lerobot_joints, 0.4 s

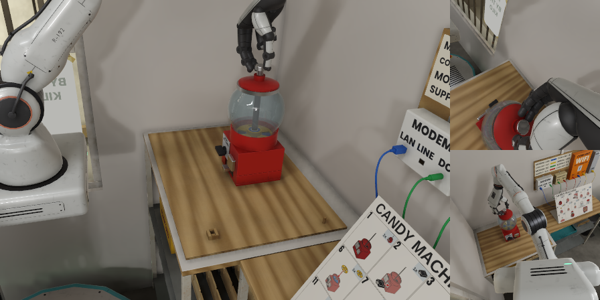R joints -5 33 57 -20 113 -139, 668 90 359, 11 -31 -94, -27 90 -33, 38, tips 21 36 176, 33 96 177, 9 96 178, -14 57 93, -30 56 84. Torso joints 589. Base. Camera 248 -882 701, 28 81 -51, 95 -30 5
{"j1.pos": -4.9, "j2.pos": 33.2, "j3.pos": 57.1, "j4.pos": -19.6, "j5.pos": 113.2, "j6.pos": -139.1, "grip.pos": 28, "thumb_x.pos": 21.2, "thumb_y.pos": 36.4, "thumb_z.pos": 176.3, "index_x.pos": 33.3, "index_y.pos": 95.9, "index_z.pos": 177.5, "middle_x.pos": 9.1, "middle_y.pos": 96.2, "middle_z.pos": 177.7, "ring_x.pos": -13.9, "ring_y.pos": 56.6, "ring_z.pos": 93.5, "little_x.pos": -30.0, "little_y.pos": 55.6, "little_z.pos": 84.5, "t1.pos": 589.1, "forward.pos": 0.0, "left.pos": 0.0, "turn_left.pos": 0.0}

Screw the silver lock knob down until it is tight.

{"j1.pos": -5.3, "j2.pos": 34.8, "j3.pos": 54.7, "j4.pos": -22.7, "j5.pos": 117.7, "j6.pos": -146.6, "grip.pos": 28, "thumb_x.pos": 20.8, "thumb_y.pos": 35.9, "thumb_z.pos": 176.3, "index_x.pos": 33.3, "index_y.pos": 95.0, "index_z.pos": 177.4, "middle_x.pos": 9.1, "middle_y.pos": 96.1, "middle_z.pos": 177.7, "ring_x.pos": -14.0, "ring_y.pos": 56.5, "ring_z.pos": 93.3, "little_x.pos": -29.8, "little_y.pos": 55.5, "little_z.pos": 84.2, "t1.pos": 589.1, "forward.pos": -0.1, "left.pos": -0.1, "turn_left.pos": 0.0}
